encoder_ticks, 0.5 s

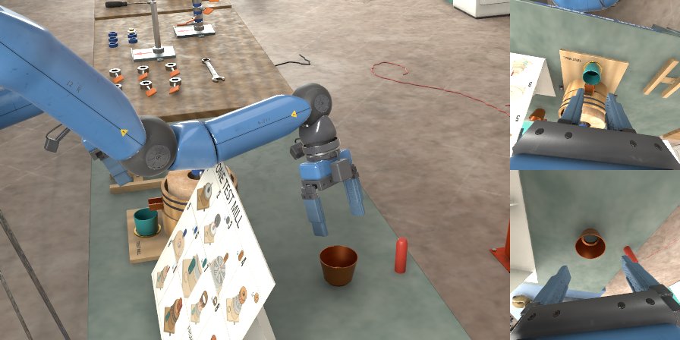R joints -4 33 63 -20 -93 77, 641 -253 132, 7 -34 -94, 96 27 -3, 94. L joints -30 -24 134 -5 -89 14, 330 94 154, 36 -10 -93, 26 97 0, 40. Torso joints 829. Base. Camera 48 -1128 805, 38 79 -47, 89 -45 -4
2001,2419,2764,1818,994,2923,94,1704,1774,3576,1987,1035,2210,40,829,0,0,2048

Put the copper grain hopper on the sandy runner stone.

1973,2465,2583,1765,1058,3174,94,1703,1774,3576,1987,1035,2210,40,829,0,0,2048
